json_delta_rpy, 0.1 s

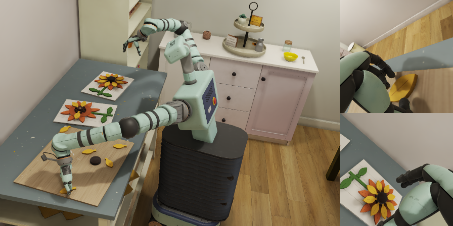R 516 -111 299, 0 0 -100, 100 0 0, 81, tips 13 -10 103, 18 89 104, 3 90 105. L 417 736 16, -1 1 -100, 74 -67 -1, 25, tips 13 -13 90, 14 -65 91, 5 -37 62. Base. Camera -250 1630 1173, 23 -80 -56, -94 -34 10

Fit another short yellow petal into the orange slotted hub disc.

{"left": {"position": {"x": 0.0, "y": 0.1, "z": -3.4}}}
